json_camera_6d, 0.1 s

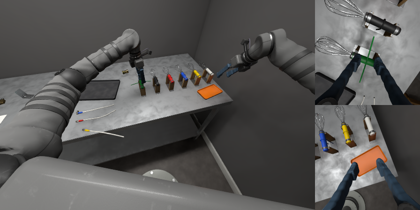R 407 -188 643, -5 17 98, 99 -8 6, 48. L -108 -177 726, 9 59 80, 48 68 -56, 35. Camera 571, 0 -63 -78
{"right": {"position": [0.407, -0.188, 0.643], "rotation": [-0.092, -0.982, 0.163, 0.995, -0.082, 0.064], "gripper": 0.048}, "left": {"position": [-0.108, -0.177, 0.726], "rotation": [0.874, -0.431, 0.226, 0.479, 0.680, -0.555], "gripper": 0.035}}

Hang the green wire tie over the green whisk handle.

{"right": {"position": [0.407, -0.188, 0.643], "rotation": [-0.092, -0.982, 0.163, 0.995, -0.082, 0.064], "gripper": 0.048}, "left": {"position": [-0.111, -0.180, 0.722], "rotation": [0.453, -0.726, 0.518, 0.890, 0.339, -0.304], "gripper": 0.035}}
